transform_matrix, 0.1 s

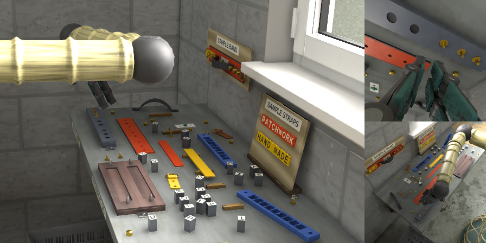R 626 159 77, 44 2 -90, -4 100 1, 13. Camera 88 -1552 612, 41 86 -32, 91 -42 4
matrix: -0.898 -0.037 0.439 0.626 -0.030 0.999 0.022 0.159 -0.439 0.006 -0.898 0.077; gripper: 0.013

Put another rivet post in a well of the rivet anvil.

matrix: -0.906 -0.185 0.382 0.646 -0.166 0.983 0.082 0.146 -0.390 0.010 -0.921 0.076; gripper: 0.017
